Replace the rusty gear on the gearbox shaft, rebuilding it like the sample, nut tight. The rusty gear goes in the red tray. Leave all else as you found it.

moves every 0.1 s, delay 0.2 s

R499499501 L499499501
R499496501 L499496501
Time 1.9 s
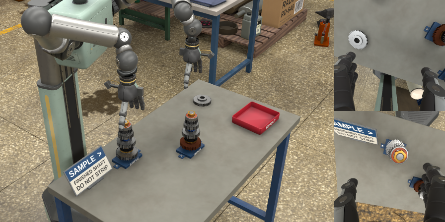C534 R466747607500600500533500594126t500425645i523574647m500574647r477574647e394651603 L528753693500600500467500406126t500576645i523426647m500426647r477426647e505663763

R499489502e503491500 L499490502e500492498
R499481502e503482500 L499481502e500483499
R499475502e503477501 L499475502e500478498
R499474502e502477502 L499474502e499478498
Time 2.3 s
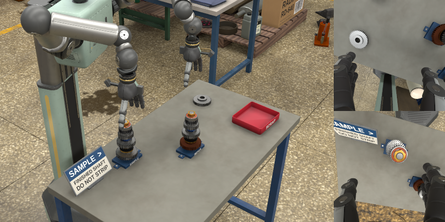C534 R467744607500600500533500594126t500425645i523574647m500574647r477574647e394650604 L528750693500600500467500406126t500576645i523426647m500426647r477426647e505662763

R500476501e503478501 L499476501e499480498
R499479501e503480500 L499480501e500481497
R499484501e504482499 L500485501e502484497
Re505488498 Le502490498
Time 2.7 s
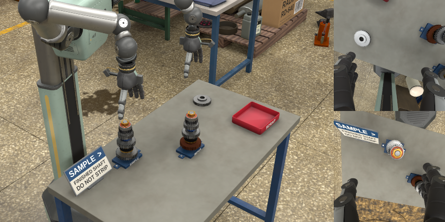C534 R466734607500600500533500594126t500425645i523574647m500574647r477574647e394640604 L528740693500600500467500406126t500576645i523426647m500426647r477426647e504651763

L499498502
R499499502
hold
hold
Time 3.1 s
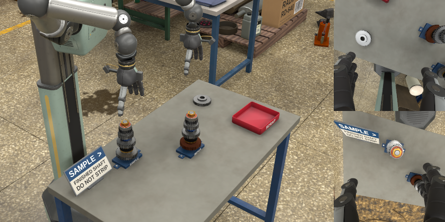C534 R466731607500600500533500594126t500425645i523574647m500574647r477574647e395635603 L528737693500600500467500406126t500576645i523426647m500426647r477426647e505647762

hold
B506504497
B517510492
B529518486
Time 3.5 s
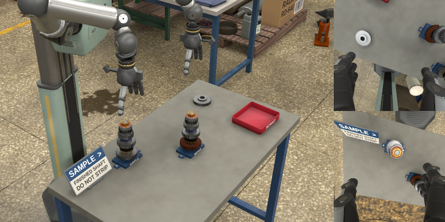C534 R466731607501600500533500594126t500425645i523574647m500574647r477574647e395635604 L528737693500600500467500406126t500576645i523426647m500426647r477426647e506647762

B538523482
B544527479
B545527479
B541525481
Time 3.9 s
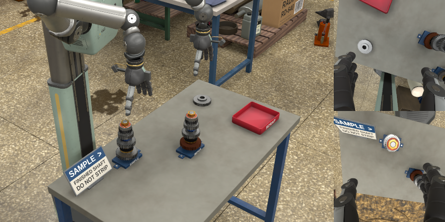C534 R478731607500600500538500593126t500425645i523574647m500574647r477574647e407634607 L544737690500600500462500408126t500576645i523426647m500426647r477426647e525647760

B533520484
B522513489
B509505495
hold
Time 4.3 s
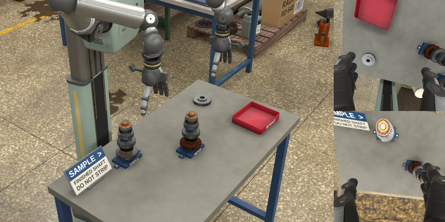C534 R490731607500600500542500591126t500425645i523574647m500574647r477574647e416635610 L559737686500600500457500410126t500576645i523426647m500426647r477426647e543646758

hold
hold
hold
hold
